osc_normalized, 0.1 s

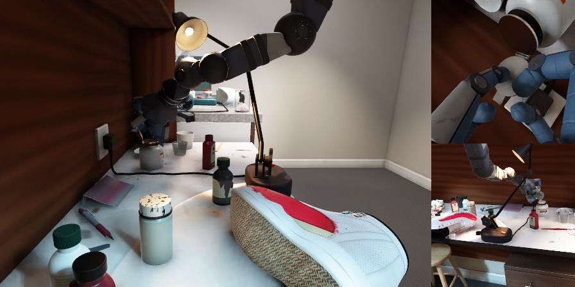R 503 -150 875, 57 -52 -63, 57 81 -15, 7, tips 0 0 147, 23 0 109, 0 23 108, -23 0 108. Base. Camera 333 656 1033, -6 -97 -24, -100 5 2

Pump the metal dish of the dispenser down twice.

[-0.043, -0.017, -0.029, -0.012, 0.055, 0.063, 0.90, 0.000, 0.000, 0.000, 0.000, 0.000, 0.000, 0.000, 0.000, 0.000, 0.000, 0.000, 0.000, 0.000, 0.000, 0.000]
